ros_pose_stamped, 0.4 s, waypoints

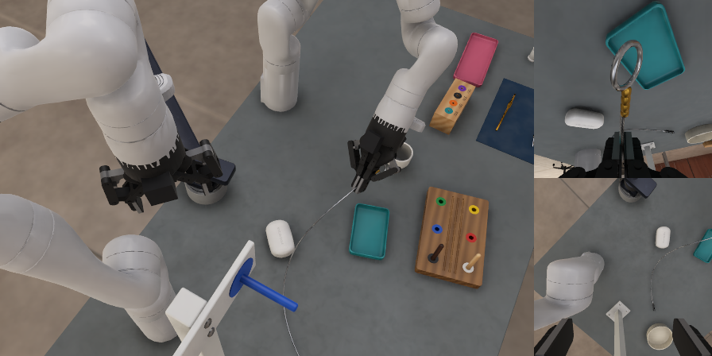R 133 -264 471, 1 8 -100, 78 62 6, 85. L 349 64 147, -13 -60 -79, 92 -37 13, 2. Camera 390 -533 1069, -21 49 -85, 92 39 -1
right_pose: {position: {x: 0.1325, y: -0.2639, z: 0.4709}, orientation: {x: -0.435, y: -0.900, z: -0.039, w: 0.014}}
right_gripper: {position: 0.0853}
left_pose: {position: {x: 0.3494, y: 0.0645, z: 0.1468}, orientation: {x: 0.796, y: 0.512, z: -0.229, w: 0.229}}
left_gripper: {position: 0.0017}

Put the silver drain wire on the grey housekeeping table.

left_pose: {position: {x: 0.3185, y: 0.1144, z: 0.0735}, orientation: {x: 0.706, y: 0.636, z: -0.260, w: 0.173}}
left_gripper: {position: 0.0000}
